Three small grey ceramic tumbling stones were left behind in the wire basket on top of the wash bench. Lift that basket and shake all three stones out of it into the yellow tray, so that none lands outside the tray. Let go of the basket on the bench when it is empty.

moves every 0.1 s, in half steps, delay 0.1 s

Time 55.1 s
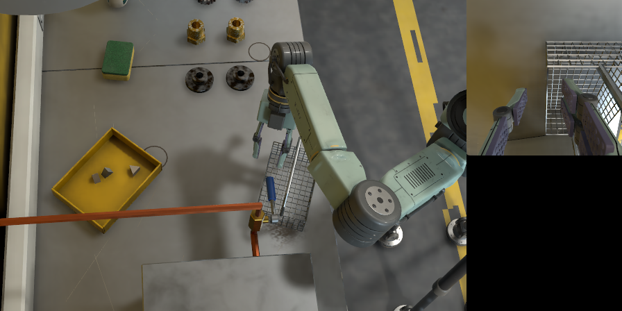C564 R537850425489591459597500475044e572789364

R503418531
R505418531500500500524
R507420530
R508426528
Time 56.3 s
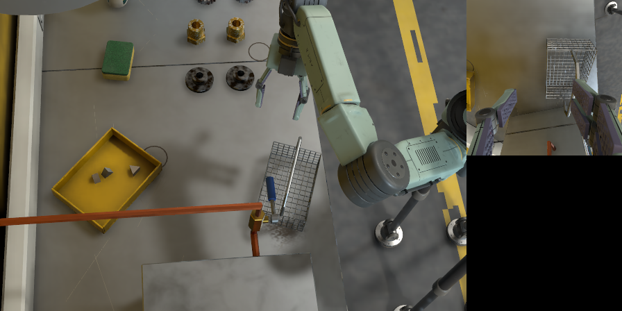C564 R539820437489591459597500474070e573775376

hold
hold
hold
hold
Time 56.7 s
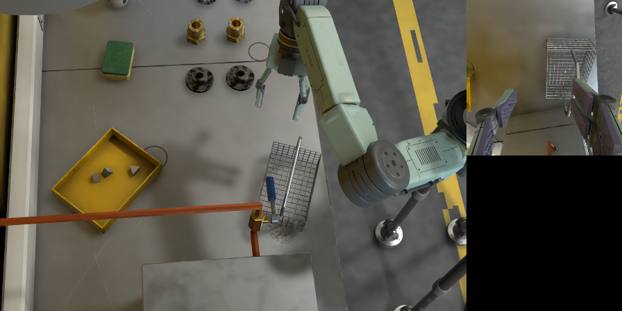C564 R539820436489591459597500475070e573775376

done
